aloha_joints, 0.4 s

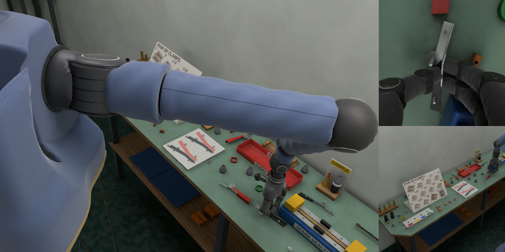R joints 69 92 -116 104 -44 -10 127, 362 -739 24, 0 -1 -100, 87 -50 0, 0, tips 0 -10 176, 15 9 177, -15 9 177. Torso joints 911. Base. Camera -581 -576 1163, 77 14 -63, 20 -98 2
[1.208, 1.610, -2.032, 1.815, -0.762, -0.180, 2.221, 0.00, 0.000, -0.010, 0.176, 0.015, 0.009, 0.177, -0.015, 0.009, 0.177, 0.911, 0.000, 0.000, 0.000]

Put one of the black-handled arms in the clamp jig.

[1.221, 1.641, -1.998, 1.844, -0.810, -0.182, 2.220, 0.00, 0.000, 0.011, 0.164, 0.015, -0.006, 0.170, -0.015, -0.007, 0.170, 0.911, 0.000, 0.000, 0.000]
